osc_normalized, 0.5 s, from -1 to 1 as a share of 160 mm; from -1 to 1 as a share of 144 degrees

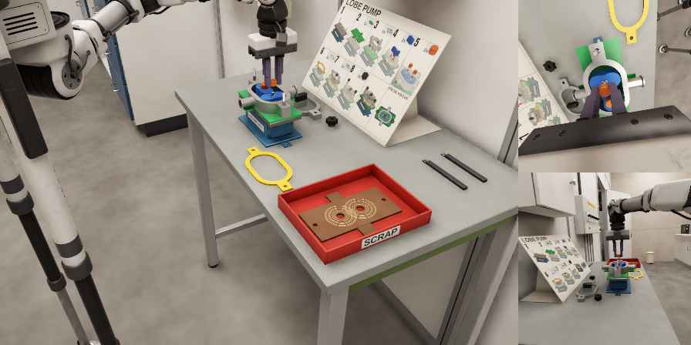R 697 -206 152, 0 0 -100, -94 34 1, 19. Camera -76 -941 633, 56 58 -58, 70 -71 -3

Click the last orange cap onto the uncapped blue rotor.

[0.003, 0.007, -0.059, 0.000, 0.000, 0.000, 1.00]
